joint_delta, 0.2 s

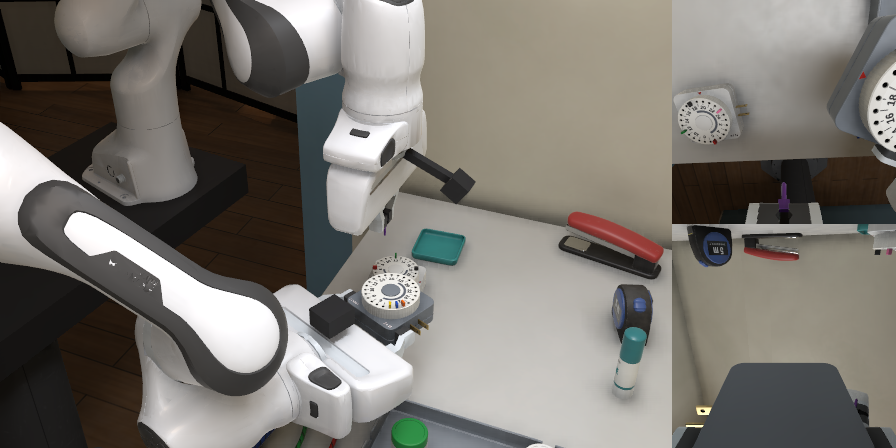R joints 6 45 18 95 112 59 -149, 714 37 132, 28 96 0, -96 28 0, 75. L joints 14 21 7 101 -3 58 -153, 666 135 199, 0 -1 -100, 10 -100 1, 5. Camera 1074 -587 757, -45 69 -56, 85 53 -2

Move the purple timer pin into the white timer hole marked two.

R500500500500500500499490 L498479478578507441451495
